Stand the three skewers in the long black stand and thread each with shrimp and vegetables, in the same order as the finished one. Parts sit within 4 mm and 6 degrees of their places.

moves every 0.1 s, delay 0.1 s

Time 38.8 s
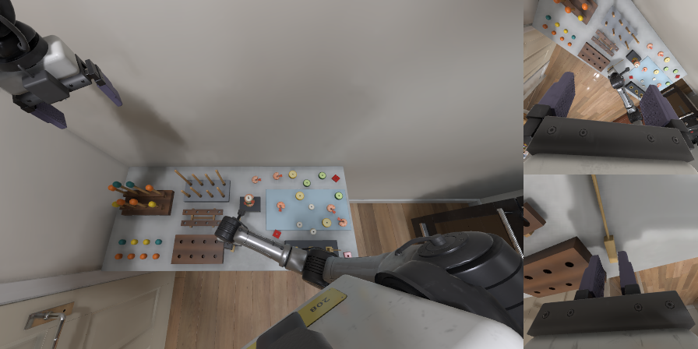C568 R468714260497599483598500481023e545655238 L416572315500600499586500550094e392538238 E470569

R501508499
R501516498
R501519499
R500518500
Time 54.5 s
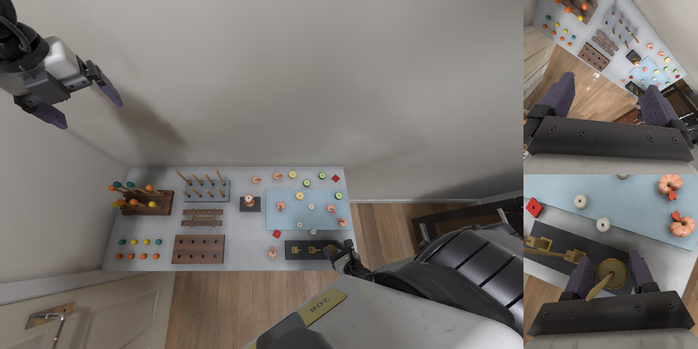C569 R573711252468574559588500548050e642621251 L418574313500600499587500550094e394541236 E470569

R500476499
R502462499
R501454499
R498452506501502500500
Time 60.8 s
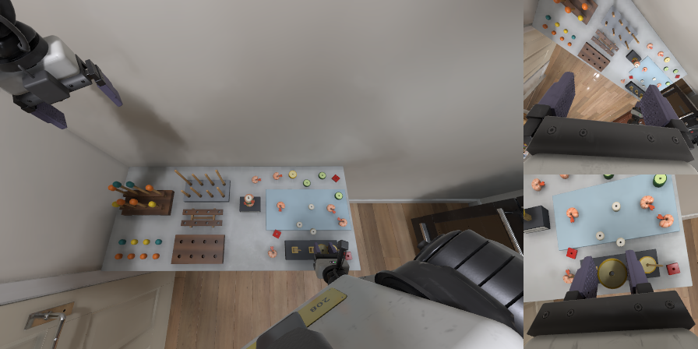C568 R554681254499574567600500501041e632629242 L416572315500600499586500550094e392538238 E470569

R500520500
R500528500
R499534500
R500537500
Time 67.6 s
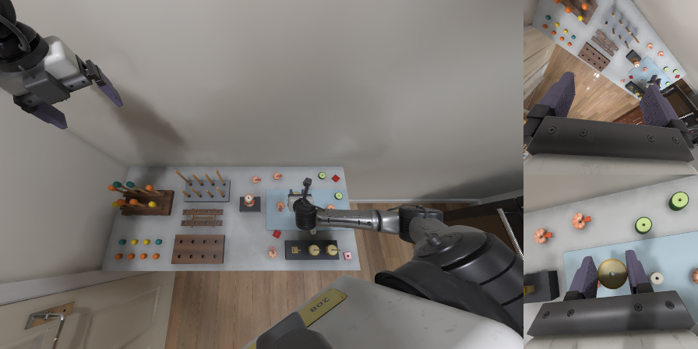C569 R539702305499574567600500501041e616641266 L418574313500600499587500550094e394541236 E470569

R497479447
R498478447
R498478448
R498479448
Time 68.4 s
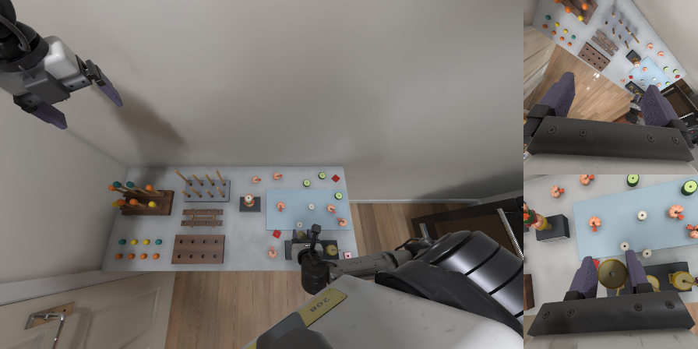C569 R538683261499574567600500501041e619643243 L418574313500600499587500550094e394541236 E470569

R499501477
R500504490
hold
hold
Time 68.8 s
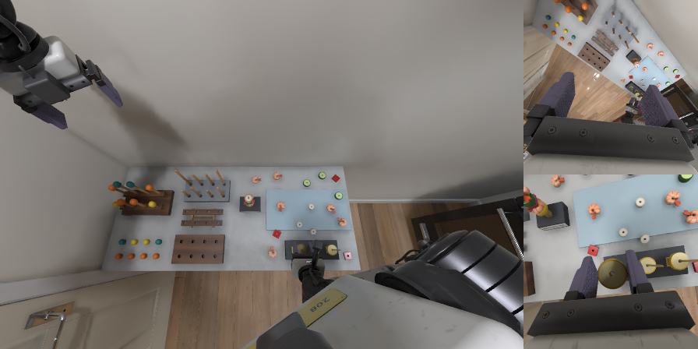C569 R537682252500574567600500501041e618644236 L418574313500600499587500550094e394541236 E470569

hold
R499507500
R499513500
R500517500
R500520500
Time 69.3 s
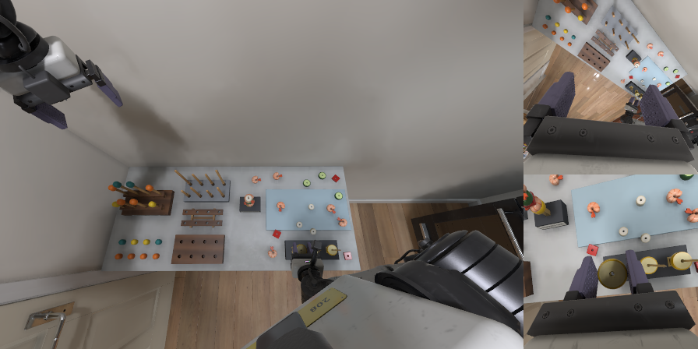C569 R537685252499574567600500501041e617644236 L418574313500600499587500550094e394541236 E470569

R500528500
R500534500
R500537500
R500537499
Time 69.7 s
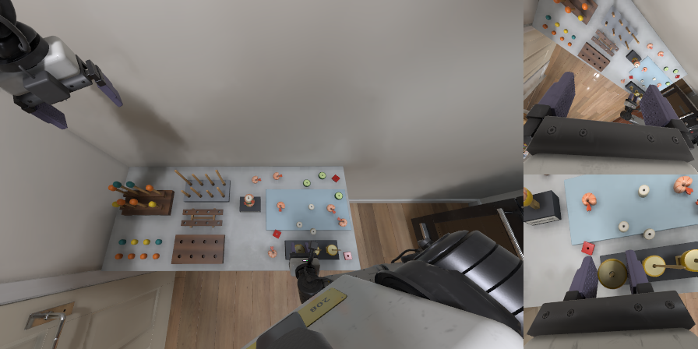C569 R537697252500574567600500501041e616645236 L418574313500600499587500550094e394541236 E470569

R500531499
R500523499499500500509
R500512500
R500504500500500500500
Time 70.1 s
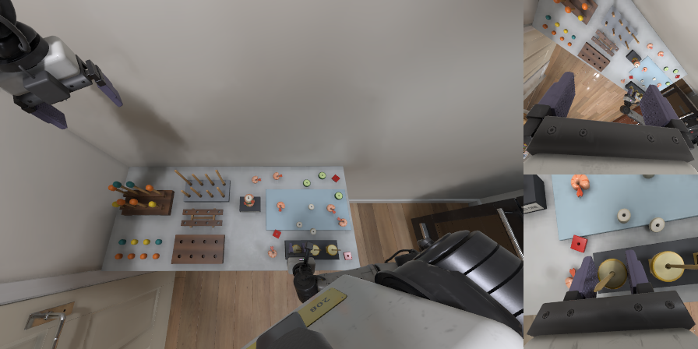C569 R537710252500574567600500501041e612647236 L418574313500600499587500550094e394541236 E470569

hold
hold
hold
hold
hold
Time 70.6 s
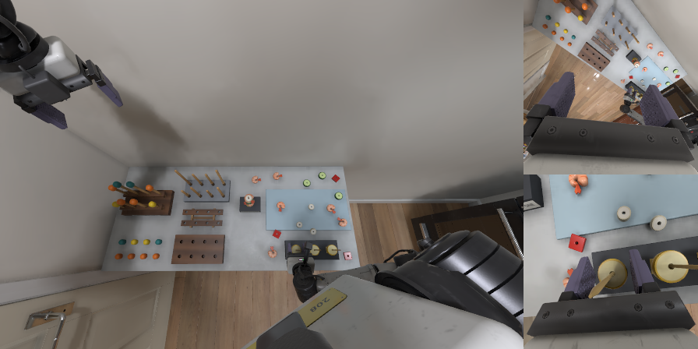C569 R537711252500574567600500501050e612647236 L418574313500600499587500550094e394541236 E470569

R500489500
R500477499e507497504
R501464498
R500455499
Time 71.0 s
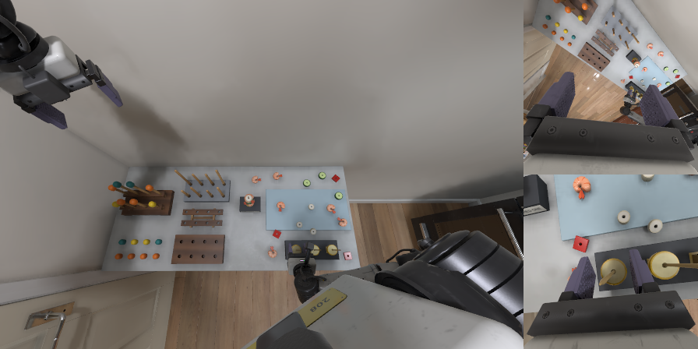C569 R537704252500574567600500501050e613647236 L418574313500600499587500550094e394541236 E470569

R502450499
R506450501500500500497
R519459508500500500497
R532472516501500500497
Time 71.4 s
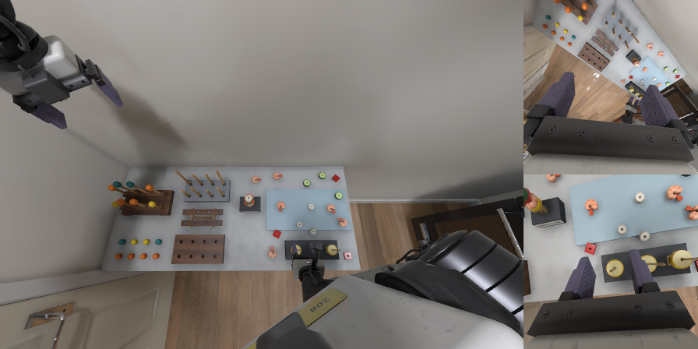C568 R537682254499575566600501501050e617642239 L416572315500600499586500550094e392538238 E470569

R543485522
R546495524
R547503525
R546509524
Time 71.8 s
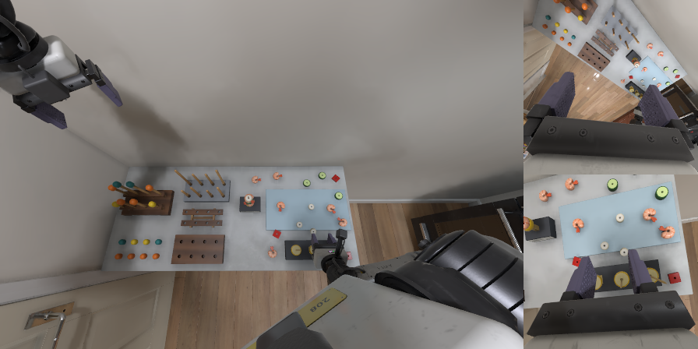C568 R555677263499574567600500501047e632629248 L416572315500600499586500550094e392539238 E470569

R544516523
R542521522
R540526520
R538530519
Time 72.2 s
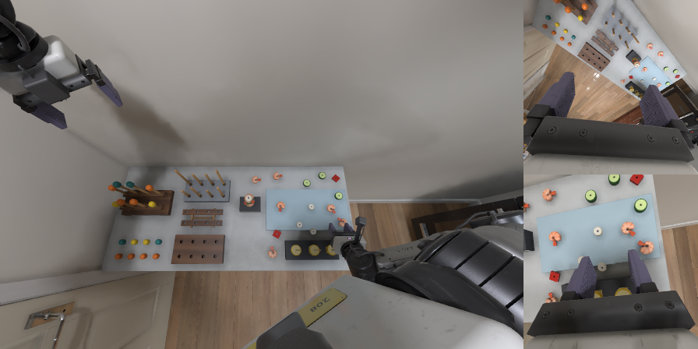C568 R573684273499574567600500501047e643613260 L416572315500600499586500550094e392539238 E470569

R537533518
R535534518
R530537516
R523539512
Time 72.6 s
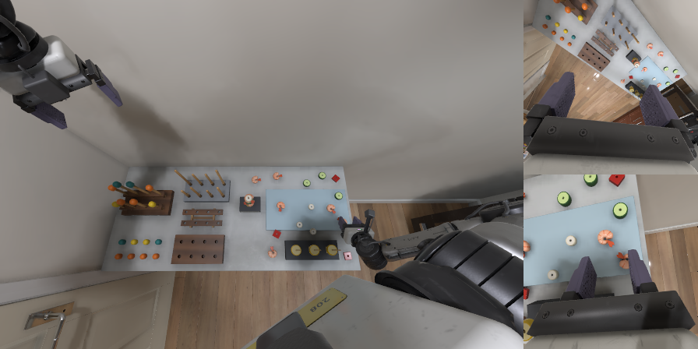C568 R589698281499574568600500501047e645606266 L416572315500600499586500550094e392538238 E470569

R514534506
R506525503
R501513500
hold
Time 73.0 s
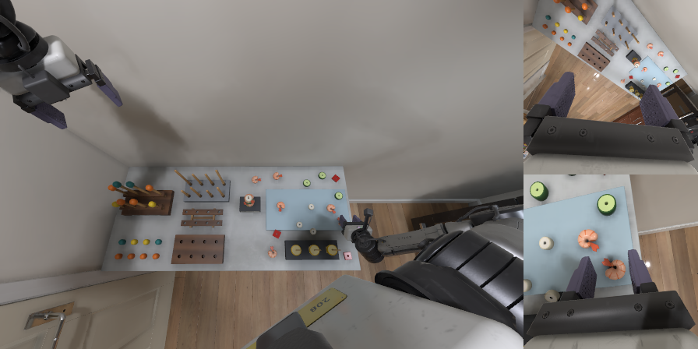C568 R594710284499574567600500501047e643611263 L416572315500600499586500550094e392538238 E470569

hold
R500500500
R500502500
R500508500
R500515500e494510499
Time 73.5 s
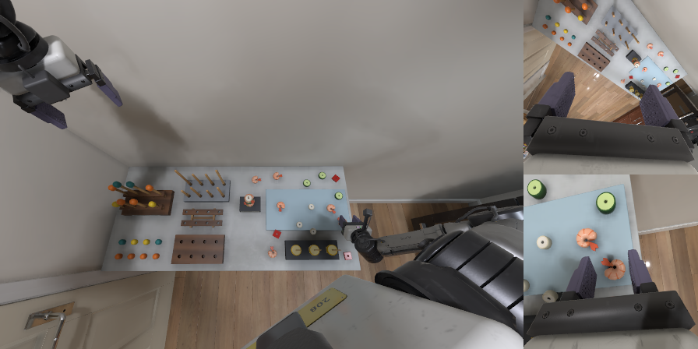C568 R594712284499574567600500501047e643612263 L416572315500600499586500550094e392538238 E470569

R499519500
R500519501500500500497
R500517499
R500514500
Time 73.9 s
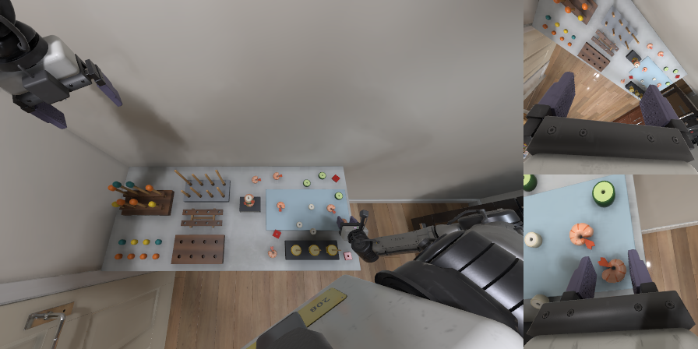C568 R594719284499574567600500501047e640617262 L416572315500600499586500550094e392538238 E470569

R500508500
R500502500500500500497
hold
R500500500500500500497
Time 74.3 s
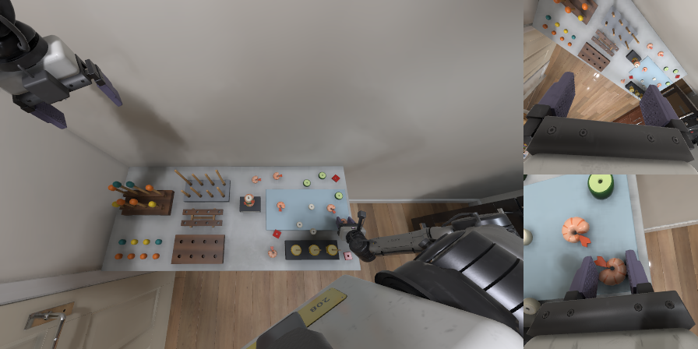C568 R594723284499574567600500501041e638620260 L416572315500600499586500550094e392538238 E470569

hold
R500500500500500500497
hold
hold
R500489500500500500497
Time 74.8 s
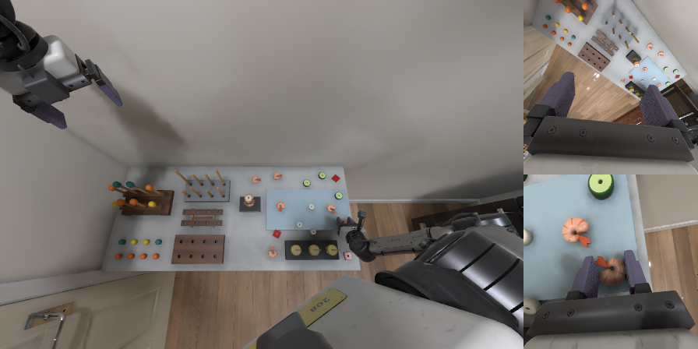C568 R594723284499574567600500501038e638620260 L416572315500600499586500550094e392538238 E470569

R500477500
R500463499
R497454495
R492451488
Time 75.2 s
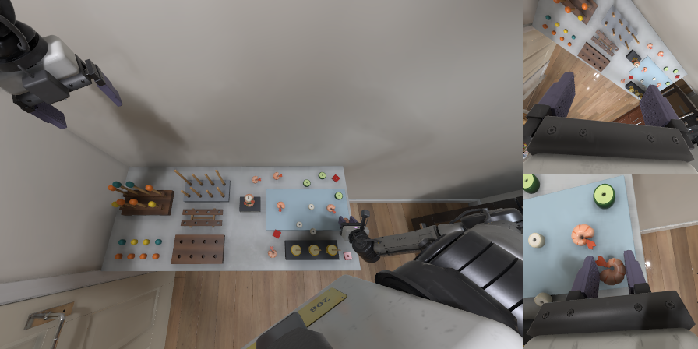C568 R594714284499574567600500501037e642614263 L416572315500600499586500550094e392538238 E470569

R486453481
R481458474500500500500
R478462469
R477464466
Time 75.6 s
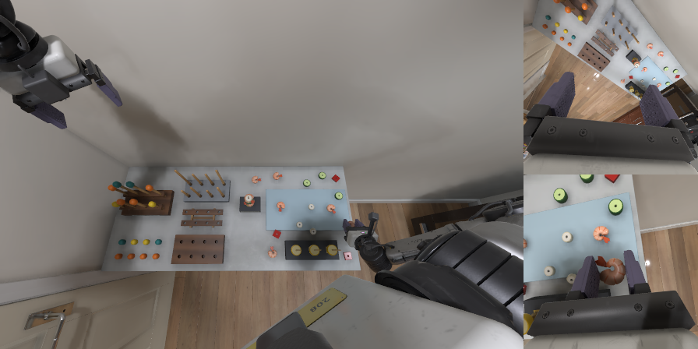C568 R589694276499574567600500501037e646605265 L416572315500600499586500550094e392538238 E470569

R476465465
R475472464
R475482463
R480496472
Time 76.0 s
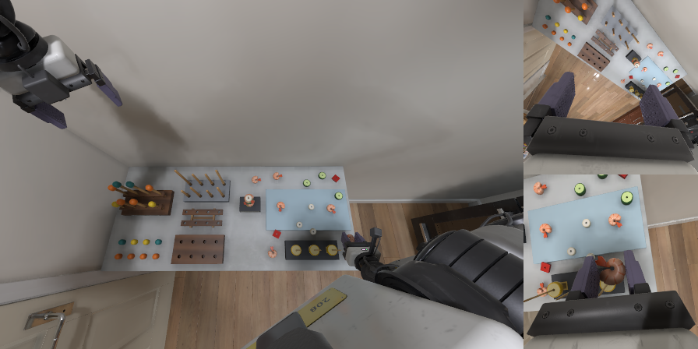C568 R580681263499574567600500501037e647608257 L416572315500600499586500550094e392538238 E470569

R488508483
R495509494
hold
R500500500
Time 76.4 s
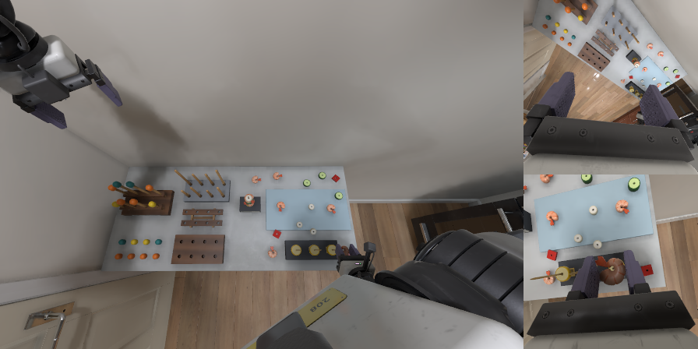C568 R573680253499574567600500501037e644614249 L416572315500600499586500550094e392538238 E470569

hold
R500501499
R500507500
R500515499
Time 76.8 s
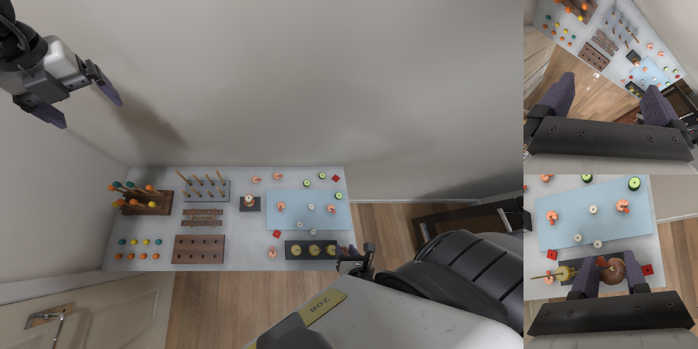C568 R573681253499574567600500501037e644614249 L416572315500600499586500550094e392538238 E470569

R499522500e493510500
R500528500
R500535500
R500540500
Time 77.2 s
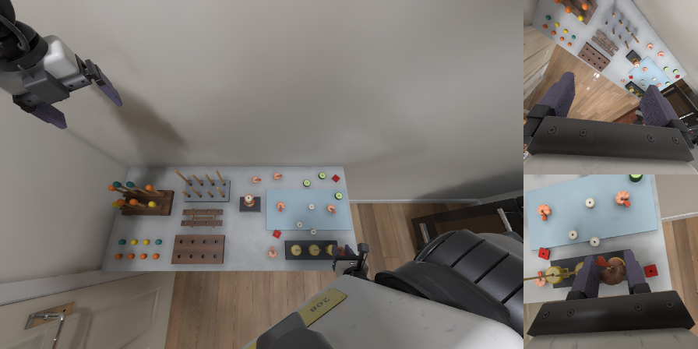C568 R573691253499574567600500501037e641618248 L416572315500600499586500550094e392538238 E470569

R500536500
R500528500500500500509
R500516499
hold
